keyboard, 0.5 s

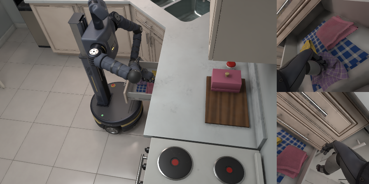R -72 1503 1355, 7 100 -2, 98 -7 -21, 44, tips 15 17 125, 24 76 126, 6 76 125, -10 40 66, -22 40 59. L -144 1721 1579, -13 99 3, -97 -13 21, 0, tips 15 -41 125, 24 -50 126, 6 -52 126, -10 -41 58, -21 -41 52. Base. Camera 2196, -9 77 64, 99 11 0

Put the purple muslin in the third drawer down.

R> x1 L> r14 s2 e3 ring -1 -1 0 little 0 0 -1
